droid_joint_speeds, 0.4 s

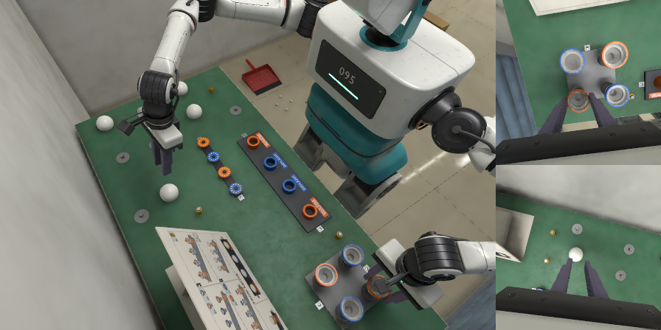R joints 104 29 -105 79 -84 77 -136, 588 -160 145, 20 2 -98, 10 -99 0, 30. L joints 39 99 -48 133 -91 79 -143, 289 388 77, 0 0 -100, 0 -100 0, 53. Torso joints 354. Base. Camera 639 329 848, -30 -44 -85, -84 54 1

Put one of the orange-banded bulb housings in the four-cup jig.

[0.00, 0.00, 0.00, 0.00, 0.00, 0.00, 0.00, 0.76, 0.01, -0.01, 0.03, 0.01, 0.01, 0.04, 0.01, 0.66, 0.000, 0.000, 0.000, 0.000]
